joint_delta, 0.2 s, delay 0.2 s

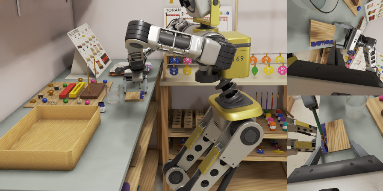R joints 85 99 -113 115 -47 52 -92, 300 -301 17, 13 73 -67, 98 -18 0, 89. L joints 108 -2 -117 104 -70 10 83, 291 -216 101, -13 -76 -64, -11 -63 77, 5. Torso joints 316. Base. Camera 506 1539 591, -13 -94 -31, -99 14 -4

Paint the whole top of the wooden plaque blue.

R500500500500499500500490 L500500500500500500500495 B500500500
